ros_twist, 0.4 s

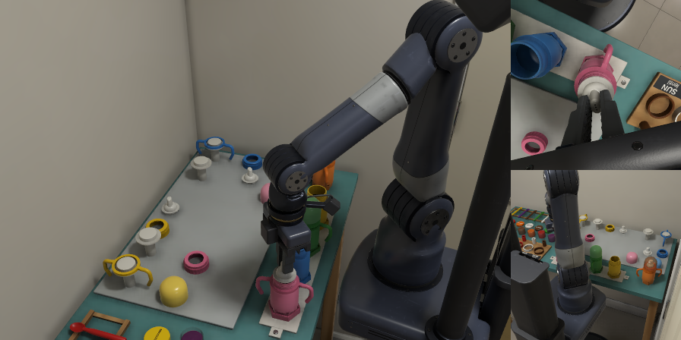R 260 219 140, 0 0 -100, -76 66 0, 13. Base. Camera -20 899 883, 37 -73 -58, -90 -44 -1

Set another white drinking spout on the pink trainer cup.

twist: {linear: {x: -0.001, y: 0.000, z: -0.005}, angular: {x: 0.00, y: 0.00, z: 0.01}}
gripper: {position: 0.009}
cmd_vel: {linear: {x: 0.000, y: 0.000}, angular: {z: 0.000}}
